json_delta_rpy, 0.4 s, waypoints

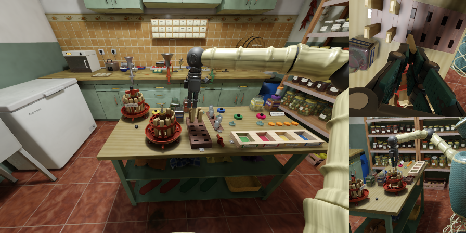R 694 -199 192, 0 0 -100, -98 19 0, 9. Base. Head -9 33. Camera 138 -15 487, 83 -13 -54, -16 -99 0

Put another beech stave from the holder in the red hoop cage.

{"arm": {"position": {"x": -19.7, "y": 43.7, "z": 82.1}, "rotation": {"roll": -0.4, "pitch": 0.0, "yaw": -17.0}, "grip": 0.00}}
